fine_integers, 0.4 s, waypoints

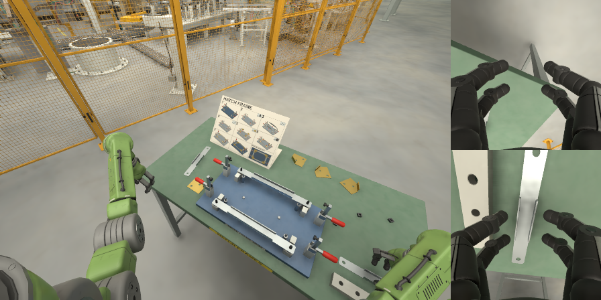R 296 -519 925, 0 0 -100, 94 -33 -1, 45, tips 19 -31 147, 18 31 147, -18 31 147, -18 -31 147. L 554 402 987, 0 0 -100, 9 100 0, 45, tips 18 31 146, 18 -30 146, -18 -31 146, -18 31 146. Base. Camera 115 6 1668, 71 4 -70, 6 -100 0
29583,-51874,92537,-25574,-18148,21,4542,1877,-3058,14689,1842,3084,14695,-1842,3070,14676,-1842,-3100,14655,55367,40197,98650,1377,31385,21,4503,1832,3062,14641,1842,-3041,14629,-1842,-3095,14633,-1842,3108,14648,0,0,0

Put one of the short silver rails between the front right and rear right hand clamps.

28943,-53272,90577,-27098,-15779,-47,4442,1875,-3056,14694,1842,3075,14701,-1842,3062,14682,-1842,-3026,14677,57310,31794,96513,4607,31101,47,4540,1832,3083,14638,1842,-3007,14621,-1842,-3114,14633,-1842,3089,14648,11,-18,-1
